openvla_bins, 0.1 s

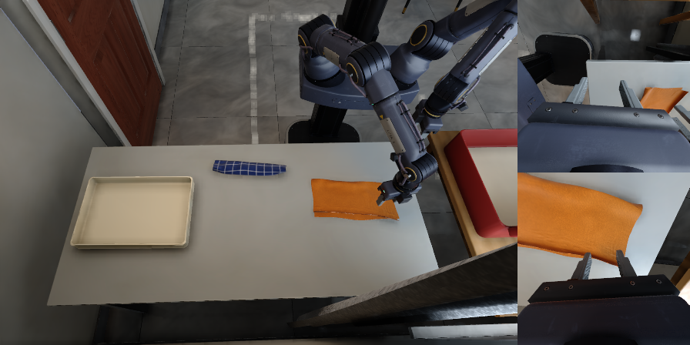R 437 94 1001, -1 48 88, 97 -20 12, 46. L 566 -141 1069, -2 48 87, -5 87 -48, 60. Base. Camera 986, 1 -48 -88

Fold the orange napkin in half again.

138 127 129 128 135 142 107 130 123 129 127 128 128 138 128 128 128
